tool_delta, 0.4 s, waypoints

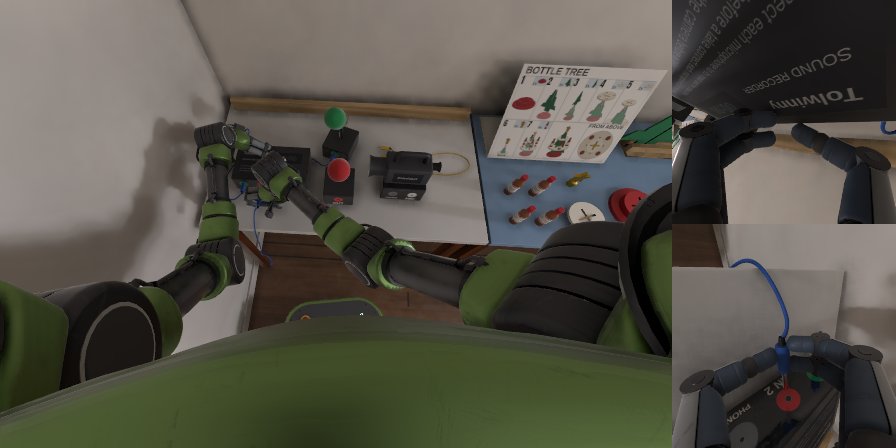R -260 816 396, -66 75 5, -75 -66 2, 8, tips 0 -14 128, 12 11 130, -12 11 130. L -243 773 592, 56 77 31, -69 23 69, 14, tips 0 16 129, 12 -15 130, -12 -15 130. Base. Camera 850, 0 93 37, 100 0 0

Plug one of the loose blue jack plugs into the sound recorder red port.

R493501501500501501492t500510495i500490495m500492496 L504502508500500500504t500505502i500502501m500500500 B500500500
